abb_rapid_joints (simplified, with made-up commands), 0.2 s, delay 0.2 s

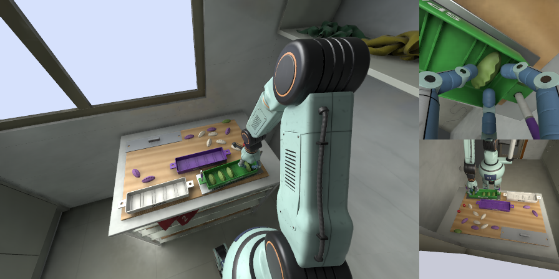R joints 16 29 127 -23 18 93, 361 -146 876, 0 -15 -99, 6 -99 15, 34, tips 0 -25 146, 22 13 146, -21 12 146. Torso joints 302. Base. Camera 44 185 1552, 62 -21 -76, -32 -95 0
MoveAbsJ [16.0,28.6,126.6,-22.8,17.7,92.6], v10, fine, tool0;
g_MoveTo 33.8;
Set_thumb [0.0,-24.9,146.3];
Set_index [22.0,12.6,146.4];
Set_middle [-21.2,12.1,146.3];
Set_torso [302.4];
Set_base [0.0,0.0,0.0];

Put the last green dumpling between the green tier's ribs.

MoveAbsJ [16.2,25.0,126.7,-19.1,21.1,88.4], v80, fine, tool0;
g_MoveTo 36.6;
Set_thumb [0.0,-25.9,146.3];
Set_index [22.8,13.5,146.2];
Set_middle [-23.2,13.1,146.3];
